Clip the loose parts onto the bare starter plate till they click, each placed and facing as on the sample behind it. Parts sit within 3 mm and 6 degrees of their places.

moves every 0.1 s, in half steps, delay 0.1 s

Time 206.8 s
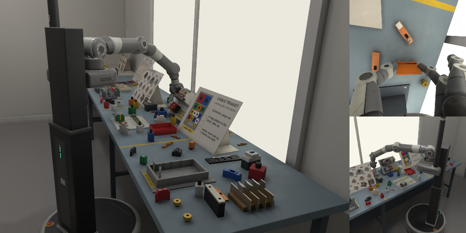C516 R509634809521597510588477542051t500462675i530601674m500536677r470601674e438523735

R499410498
R500390500i500499500r500497501
R502378499
R502374496
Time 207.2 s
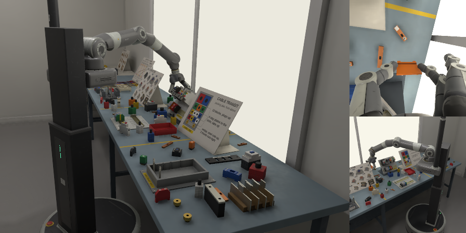C516 R509613809521597511588477542051t500462675i530599675m500536677r470597675e436505734

R500374493i500498501r500497501
R498378482498504501500
R496380466498508501500
R494392441498512501500
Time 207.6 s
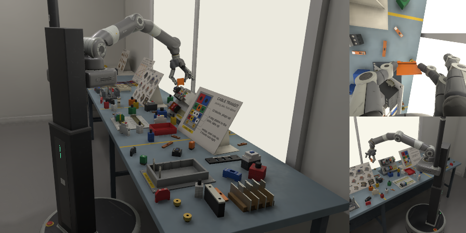C516 R509586805521597510589477540051t500462675i530597676m500536677r470595676e432486729

R490412415498514501500
R489438396498516504500
R489462384498518504500
R489482377497520502500e466428450
